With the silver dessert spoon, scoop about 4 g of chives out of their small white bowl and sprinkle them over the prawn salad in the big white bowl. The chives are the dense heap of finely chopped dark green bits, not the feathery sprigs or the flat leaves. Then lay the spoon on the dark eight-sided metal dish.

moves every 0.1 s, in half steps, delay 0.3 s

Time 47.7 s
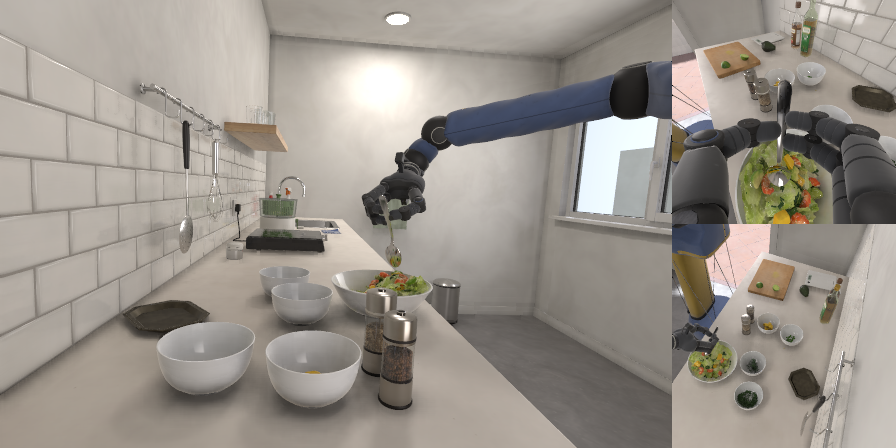C505 R530512444462554425413506548002t500485659i515511660m485509660e666433447

hold
hold
hold
hold
hold
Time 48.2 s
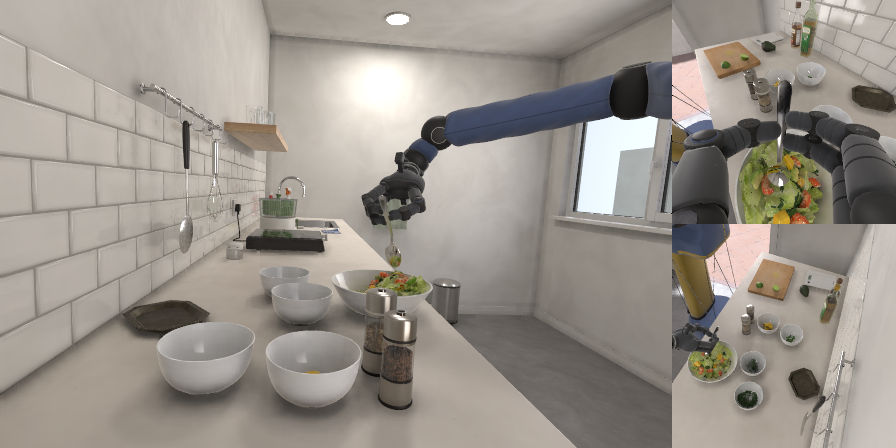C505 R530512444462554425413506548002t500485659i515511660m485509660e665433447

hold
hold
hold
hold
hold
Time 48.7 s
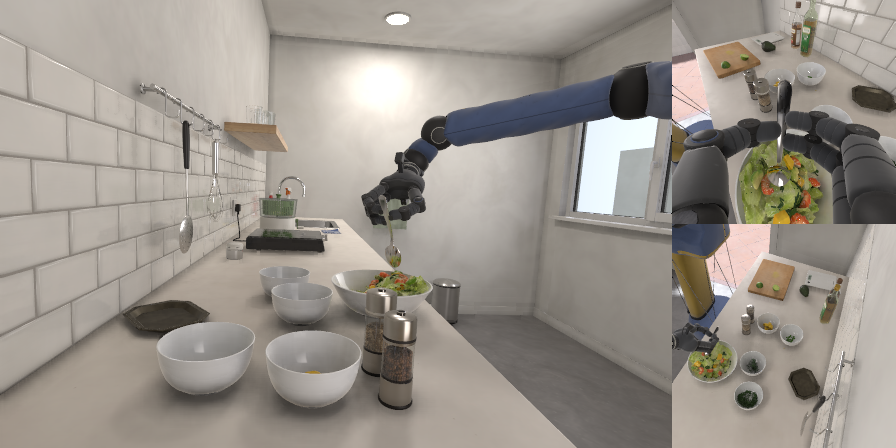C505 R530512444462554425413506548002t500485659i515511660m485509660e665433447

hold
hold
hold
hold
hold
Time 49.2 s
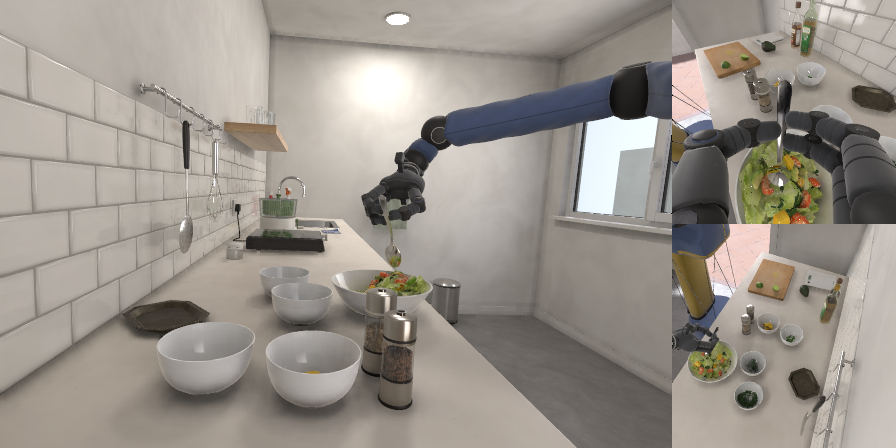C505 R530512444462554425413506548002t500485659i515511660m485509660e665433447

hold
hold
R500494496502500500500
R480488498506502497500
R458482501510506495500i500498499m500498499
